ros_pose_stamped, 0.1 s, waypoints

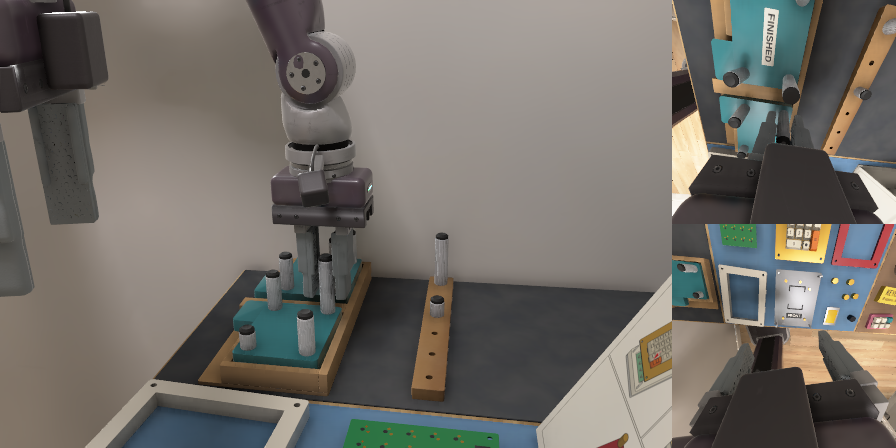R 306 -214 1087, 0 0 -100, 0 -100 0, 94. L 470 64 918, 1 0 -100, 96 -29 1, 24. Camera 456 -548 1203, 4 94 -34, 100 -5 -3
right_pose: {position: {x: 0.3063, y: -0.2137, z: 1.0871}, orientation: {x: -1.000, y: 0.000, z: 0.001, w: 0.000}}
right_gripper: {position: 0.0940}
left_pose: {position: {x: 0.4695, y: 0.0640, z: 0.9181}, orientation: {x: 0.803, y: 0.595, z: 0.003, w: 0.001}}
left_gripper: {position: 0.0239}

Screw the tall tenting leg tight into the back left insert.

right_pose: {position: {x: 0.3065, y: -0.2138, z: 1.0870}, orientation: {x: -1.000, y: 0.000, z: 0.001, w: 0.000}}
left_pose: {position: {x: 0.4692, y: 0.0638, z: 0.9175}, orientation: {x: 0.554, y: 0.832, z: 0.003, w: 0.003}}
